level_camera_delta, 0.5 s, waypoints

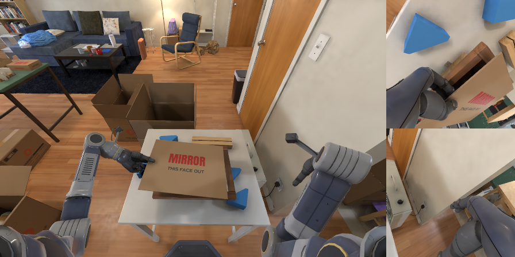R 390 470 238, 0 100 0, 81 0 59, 96, tips 15 -12 123, 23 106 124, 6 106 125, -10 40 67, -22 39 60. L -176 552 334, 99 -3 -16, -3 -100 -2, 0, tips 14 -41 124, 22 -54 125, 4 -52 125, -10 -43 56, -22 -42 51. Base. Head 0 46. Camera 708, 0 72 70, 100 0 0

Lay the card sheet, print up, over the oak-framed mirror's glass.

R500500500t500500500i499500500m500500500r500500500l500500500 L494508496498499499500t499470484i501508497m501513493r500500500l501501501 B500500500
